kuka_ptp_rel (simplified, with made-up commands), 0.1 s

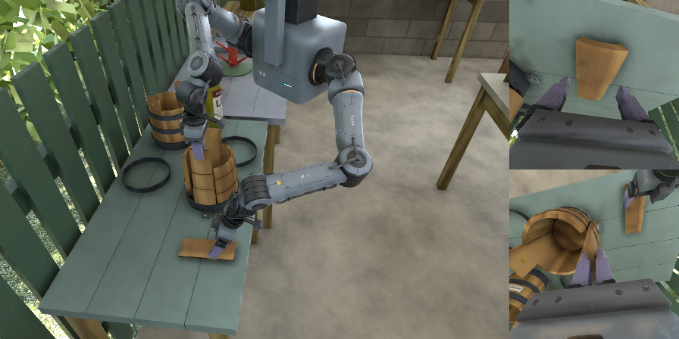R joints 129 -11 -128 76 -53 47 -129, 511 72 274, 0 0 -100, 77 64 0, 13. L joints 58 45 -62 81 -66 -12 63, 599 233 56, 28 -34 -90, 77 64 0, 87. Torso joints 487. Base. Camera 988 820 970, -52 -54 -66, -72 70 -1

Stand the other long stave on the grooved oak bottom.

R: PTP_REL {A1 0.10, A2 0.45, A3 0.21, A4 0.81, A5 0.03, A6 -0.41, A7 0.23}
R: GRIP(0.0)
L: PTP_REL {A1 -0.22, A2 -0.05, A3 -0.03, A4 -0.10, A5 0.24, A6 -0.06, A7 -0.17}
